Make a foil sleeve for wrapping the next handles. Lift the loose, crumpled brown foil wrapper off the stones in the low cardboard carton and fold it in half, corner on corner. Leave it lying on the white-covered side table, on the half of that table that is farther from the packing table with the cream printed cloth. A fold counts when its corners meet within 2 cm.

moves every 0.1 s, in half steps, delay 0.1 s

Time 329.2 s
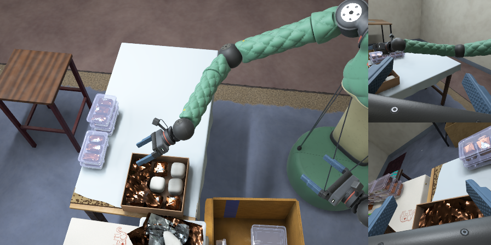C558 R439837427413542474491539591110e544829554 L594782385436507577577513563110e739839330

R511540517529512480500e480462461
R511532519527510482500e484466463
R511526521523510483500e488472465
R509520521521508483500e490474467
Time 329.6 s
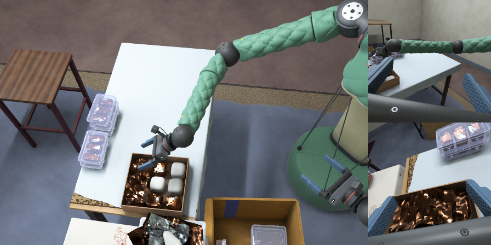C558 R440846430418557491503520598110e540821549 L594782385436507577577513563110e739839330

R509514521519508487500e490476467
R509510519517506489500e492480471
R507506516512506493500e494486474
R505504514510504493500e496490474
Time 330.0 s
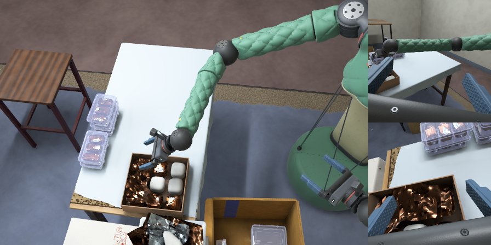C558 R442850433424565504510506599110e538816547 L594782385436507577577513563110e739839330

R504500508506504496500e499494476
R504498504502502498500
hold
R502498502
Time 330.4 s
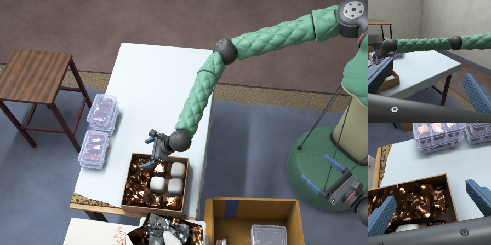C558 R443851435426567509513500599110e537813546 L594782385436507577577513563110e739838330

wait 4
R504494502
hold
hold
hold
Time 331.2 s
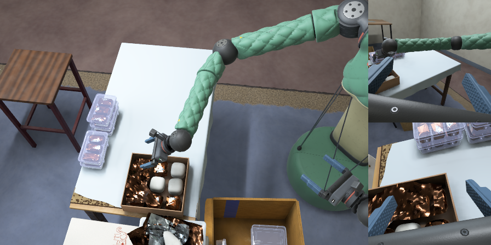C558 R443851435426567509512500599110e537813546 L594782385436507577577513563110e739838330

R500500502
R500504504500500500464
R498510504
R496516504500500500460
R496524504500500500460
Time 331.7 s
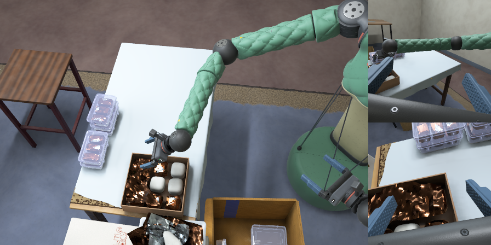C558 R442852436426567509513500599104e537814546 L594782385436507577577513563110e739838330

R494530504500500500460
R492532504500500500476
R492534504
R492536506
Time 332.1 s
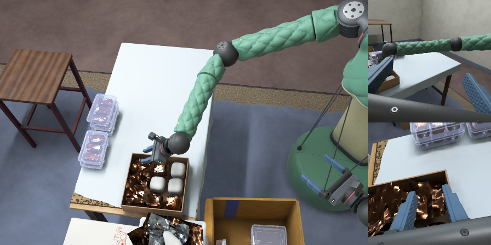C558 R441858436426567509512500599040e538816545 L594782385436507577577513563110e739838330

R492534506
R492532506
R494528506
R496524504
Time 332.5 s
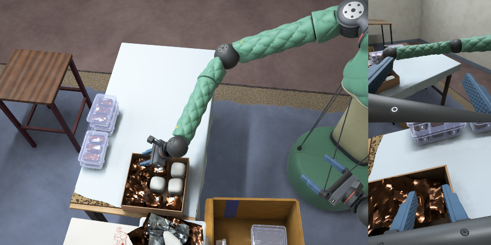C558 R439866436426567509513500599040e539819544 L594782385436507577577513563110e739838330

R496520500
R498516502
R498512502
R500506502
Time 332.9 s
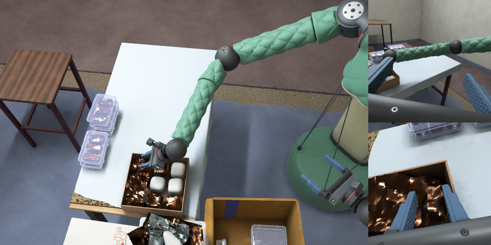C558 R438872437426567509513500599040e540821542 L594782385436507577577513563110e739838330

R500504502
hold
hold
L500498502
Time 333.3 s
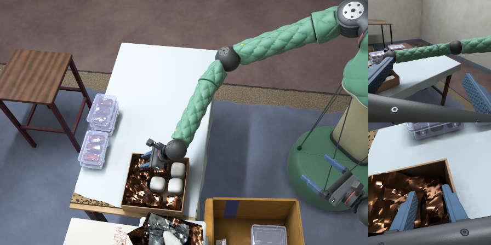C558 R437873437426567509512500599040e540821542 L595782385436507577577513563110e739838330

hold
R502500502500500500497
hold
hold
R502500504498502500497
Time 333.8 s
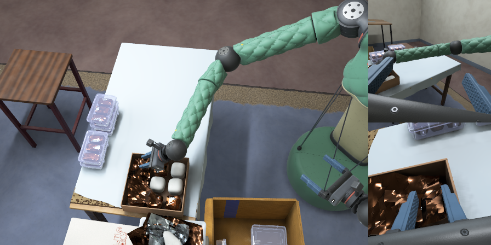C558 R437873437426567509512500599037e540821542 L594782385436507577577513563110e739839330

hold
R500502504500500500497
hold
R502502504502500498497
